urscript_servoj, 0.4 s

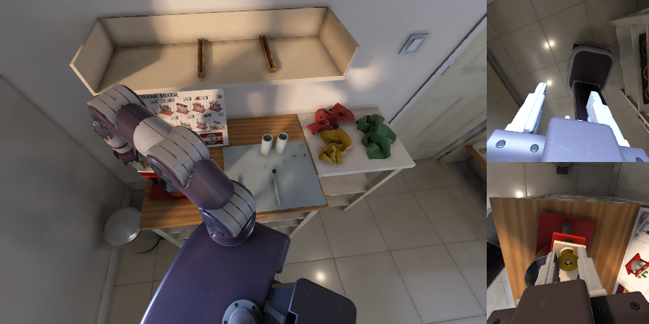R joints 12 44 25 70 -1 42 -55, 527 -288 195, 0 -1 -100, 69 -73 0, 29. L joints 17 -15 39 129 0 27 -17, 261 249 293, 0 0 -100, 0 -100 0, 60. Torso joints 834. Base. Head -67 58. Camera -31 -64 895, 21 -49 -85, -92 -40 0
servoj([0.2052, 0.7605, 0.4373, 1.2140, -0.0116, 0.7299, -0.9527]) # right
rq_move(176) # right
servoj([0.2967, -0.2629, 0.6794, 2.2508, 0.0012, 0.4755, -0.2979]) # left
rq_move(92) # left
set_torso([0.834])
set_base([0.000, 0.000, 0.0000])
set_head([-1.1609, 1.0130])

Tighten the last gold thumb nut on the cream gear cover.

servoj([0.2058, 0.7585, 0.4377, 1.2143, -0.0053, 0.7315, -0.4143]) # right
rq_move(192) # right
servoj([0.2981, -0.2644, 0.6794, 2.2524, 0.0018, 0.4751, -0.2998]) # left
set_base([0.000, 0.000, 0.0001])
set_head([-1.1589, 1.0123])
